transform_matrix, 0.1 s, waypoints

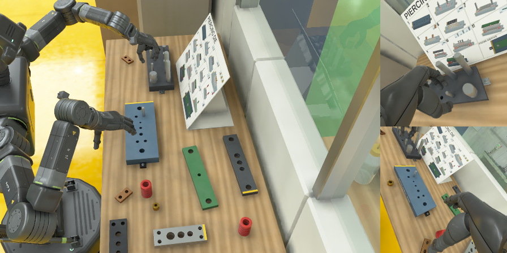R 369 -269 223, 0 1 -100, 91 42 0, 96, tips 15 -12 123, 21 106 124, 4 106 125, -13 107 122, -28 104 102. L 576 230 118, 0 -1 -100, -98 -19 0, 35, tips 15 -22 124, 24 -71 125, 6 -72 126, -10 -40 66, -21 -39 59. Base. Camera 384 -1108 1163, 19 65 -74, 97 -26 1
right matrix: -0.423 0.906 0.001 0.369 0.906 0.423 0.006 -0.269 0.005 0.003 -1.000 0.223; gripper: 0.096; thumb: 0.015 -0.012 0.123; index: 0.021 0.106 0.124; middle: 0.004 0.106 0.125; ring: -0.013 0.107 0.122; little: -0.028 0.104 0.102
left matrix: 0.192 -0.981 -0.003 0.576 -0.981 -0.191 -0.010 0.230 0.010 0.005 -1.000 0.118; gripper: 0.035; thumb: 0.015 -0.022 0.124; index: 0.024 -0.071 0.125; middle: 0.006 -0.072 0.126; ring: -0.010 -0.040 0.066; little: -0.021 -0.039 0.059
base: 0.000 0.000 0.000

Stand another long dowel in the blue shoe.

right matrix: -0.415 0.910 0.006 0.369 0.910 0.415 0.006 -0.269 0.003 0.008 -1.000 0.222
left matrix: 0.258 -0.966 0.004 0.593 -0.966 -0.258 -0.004 0.246 0.005 -0.003 -1.000 0.100; thumb: 0.015 -0.021 0.124
